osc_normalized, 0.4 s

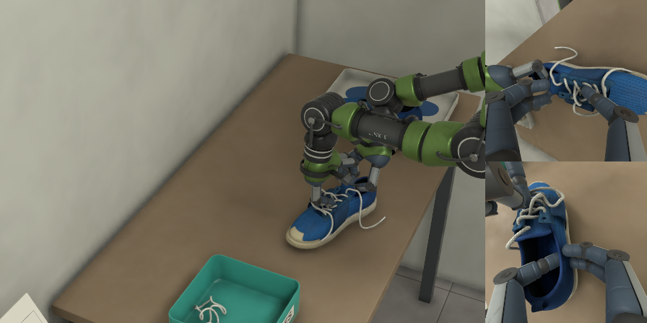R 483 12 53, 38 55 -74, 83 -56 0, 1, tips 0 -11 128, 12 4 128, -12 11 132. L 473 84 103, -23 -48 -84, 36 76 -54, 45, tips 0 32 145, 12 -30 134, -12 -30 134. Base. Camera 22 1438 1213, 37 -72 -59, -89 -45 -1

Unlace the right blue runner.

[0.001, 0.002, -0.001, 0.000, 0.000, 0.000, 1.00, 0.000, 0.000, 0.000, 0.000, 0.000, 0.000, 0.000, 0.000, 0.000, 0.121, 0.085, 0.160, 0.124, -0.058, 0.002, 0.21, 0.000, -0.028, -0.006, 0.000, 0.030, -0.006, 0.000, 0.033, -0.006, 0.000, 0.000, 0.000]
